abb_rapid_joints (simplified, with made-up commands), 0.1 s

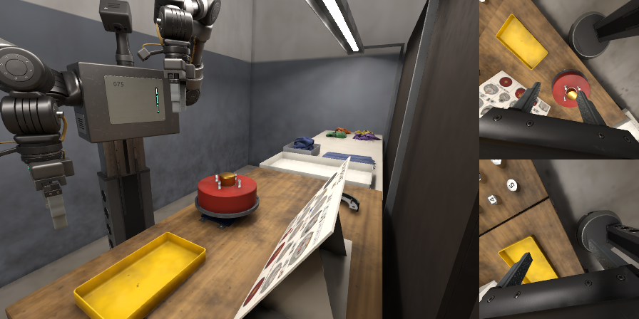R joints 121 44 -133 123 -62 8 72, 442 -331 173, 0 0 -100, -100 0 0, 110. L joints 144 -6 -123 94 -44 51 -117, 460 -19 389, 0 0 -100, -73 69 0, 70. Torso joints 800. Base. Camera 1038 -371 425, -67 69 -27, 72 70 2
T_ROB_R: MoveAbsJ [120.8,44.2,-133.2,123.0,-61.5,7.5,72.4], v10, fine, tool0;
T_ROB_R: g_MoveTo 110.0;
T_ROB_L: MoveAbsJ [144.1,-6.2,-123.3,94.4,-43.9,50.7,-117.4], v10, fine, tool0;
T_ROB_L: g_MoveTo 70.0;
Set_torso [800.5];
Set_base [0.0,0.0,0.0];

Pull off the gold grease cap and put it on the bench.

T_ROB_R: MoveAbsJ [120.8,44.1,-133.2,122.9,-61.5,7.6,72.4], v10, fine, tool0;
T_ROB_L: MoveAbsJ [140.4,-3.2,-120.9,97.5,-48.3,45.8,-99.2], v150, fine, tool0;
